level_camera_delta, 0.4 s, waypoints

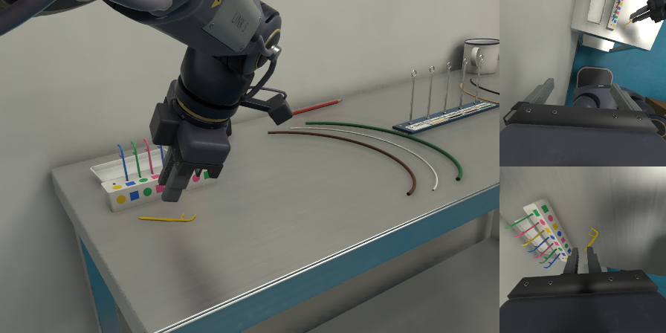R -115 240 529, -44 85 30, 25 43 -87, 16. L -460 -87 537, 13 99 11, 65 0 -76, 110. Camera 1089, -2 39 92, 100 6 0

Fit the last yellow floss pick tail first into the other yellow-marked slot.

R491507498456536542500
